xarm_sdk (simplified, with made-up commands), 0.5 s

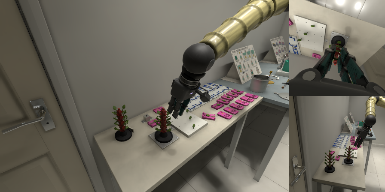R 703 106 192, 34 -2 -94, 5 100 0, 16. Camera 400 473 506, 72 -52 -46, -61 -79 -7
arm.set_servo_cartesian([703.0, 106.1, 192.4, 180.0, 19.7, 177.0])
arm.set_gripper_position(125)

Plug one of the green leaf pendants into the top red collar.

arm.set_servo_cartesian([703.7, 107.9, 192.5, 180.0, 19.7, 177.1])
arm.set_gripper_position(2)
